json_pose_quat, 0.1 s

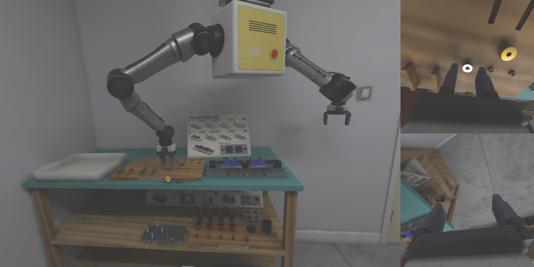R -119 -560 1037, 1 0 -100, -76 -65 -1, 94. L 238 354 873, 0 0 -100, -55 -83 0, 38. Base. Camera -714 638 1228, 87 -45 -20, -47 -88 -4
{"right": {"position": [-0.119, -0.560, 1.037], "rotation": [0.003, -0.908, 0.419, -0.002], "gripper": 0.094}, "left": {"position": [0.238, 0.354, 0.873], "rotation": [0.000, 0.957, -0.289, -0.001], "gripper": 0.038}, "base": [0.000, 0.000, 0.000]}

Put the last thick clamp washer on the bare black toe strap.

{"right": {"rotation": [0.003, -0.907, 0.420, -0.001]}, "left": {"position": [0.237, 0.354, 0.860]}}
